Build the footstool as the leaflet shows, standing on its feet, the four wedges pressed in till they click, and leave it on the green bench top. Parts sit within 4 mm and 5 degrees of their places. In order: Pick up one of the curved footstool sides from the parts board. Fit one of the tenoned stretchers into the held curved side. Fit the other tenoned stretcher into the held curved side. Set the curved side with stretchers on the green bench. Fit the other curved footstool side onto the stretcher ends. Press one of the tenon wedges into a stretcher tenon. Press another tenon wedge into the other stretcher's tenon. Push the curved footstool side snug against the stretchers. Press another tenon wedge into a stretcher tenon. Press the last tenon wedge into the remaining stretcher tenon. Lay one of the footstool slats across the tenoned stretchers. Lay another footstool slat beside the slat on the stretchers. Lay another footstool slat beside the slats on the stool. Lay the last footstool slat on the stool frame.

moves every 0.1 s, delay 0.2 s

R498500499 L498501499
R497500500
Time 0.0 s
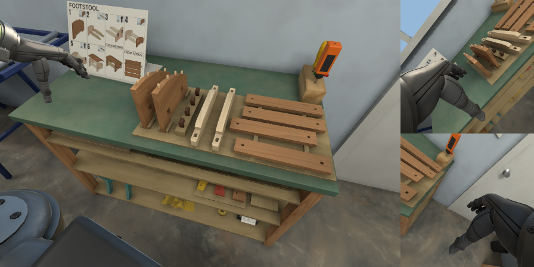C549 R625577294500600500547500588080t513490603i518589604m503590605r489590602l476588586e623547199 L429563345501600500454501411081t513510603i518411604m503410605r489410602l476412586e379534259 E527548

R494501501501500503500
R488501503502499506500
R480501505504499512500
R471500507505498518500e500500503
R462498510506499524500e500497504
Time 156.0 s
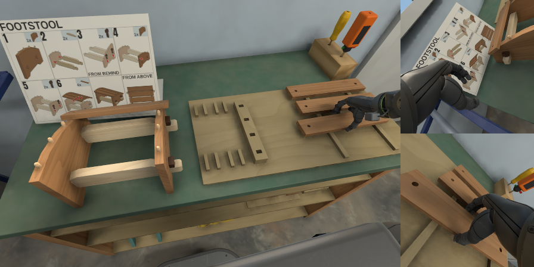C554 R615619350500600500484500599051t513507605i520570605m505571605r492534552l483533547e627557252 L372578331500600500446500416043t512488604i520433605m506433605r492466555l482467550e373543239 E487553

R449467494498500500500
R439471494497500499500r500500498l500501498
R435474493
R433475493497500500500
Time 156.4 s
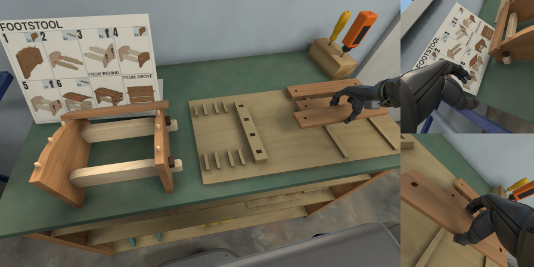C554 R605608349500600499484501599051t513506605i520570605m506570605r492534550l482533545e627556252 L372578331500600500446500416043t512488604i520433605m506433605r492466555l482467550e373543239 E487553

R432476493497500500500r500501499l500501499
R431477493497500500500
R431478493497500500500
R431478493496500500500e480476551
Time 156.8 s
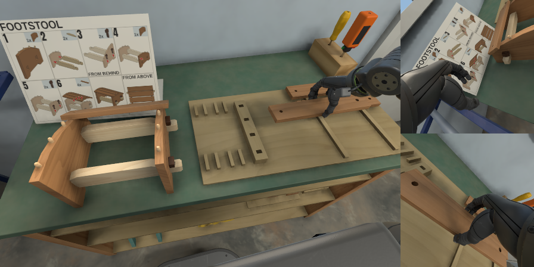C554 R584599348501600496485504599051t513506605i520570605m506570605r492534548l482534543e626553260 L372578331500600500446500416043t512488604i520433605m506433605r492466555l482467550e373543239 E487553

R432479493496500500500r499501499l500501500e476472553
R432480493496500500500e471472554
R432481493496500499500e467472553
R431482492496500500500e459473553
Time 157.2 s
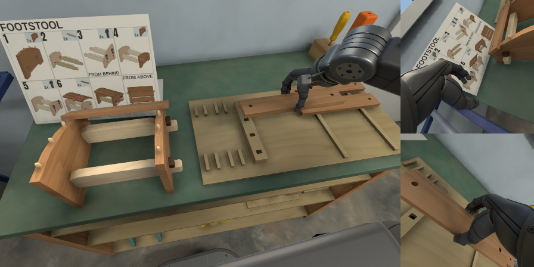C554 R561593346501600492485508599051t513506605i520570605m506570605r492535547l482535543e621546275 L372579331500600500446500416043t512488604i520433605m506433605r492466555l482467550e373544239 E487553

R430482492495500500500e454469550
R429483492495500500500e448461545
R430484492495500500500e442460540
R430485492495500499500e439459533
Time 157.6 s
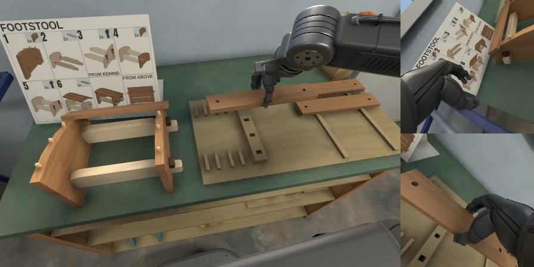C554 R539586345502599487485513598051t513506605i520570605m506570605r491536547l482535543e609536292 L372579331500600500446500416043t512488604i520433605m506433605r492466555l482467550e373544238 E487553

R430487492495500499500e436464528
R430489492494500499500e435471524
R429490492494500500500e432475519
R429492492494500500500e432483516
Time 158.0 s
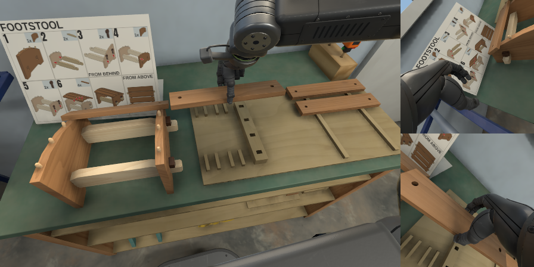C554 R516581343504598481486520597051t513506605i520570605m506570605r491536547l482535543e589521305 L372579331500600500446500416043t512488604i520433605m506433605r492466555l482467550e373544238 E487553

R428494491494500500500e433493514
R428498490494500500500e432497510
R428501490494500500500e432501506
R429504490494499500500e433508504
